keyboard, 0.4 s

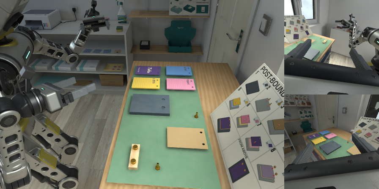R -190 329 518, 70 7 71, 70 -23 -68, 110. L -231 313 993, 24 7 -97, -97 8 -24, 110. Base. Camera 615, -1 58 81, 100 2 0

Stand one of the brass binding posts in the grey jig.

R> s1 L> d1 B 87 -5 -6.5
